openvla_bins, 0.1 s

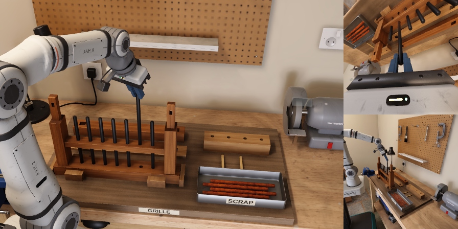R -101 -63 1181, 21 53 82, -85 -31 42, 12. Camera 1001, 1 -81 -58

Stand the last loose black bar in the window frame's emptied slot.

128 137 134 128 128 128 1
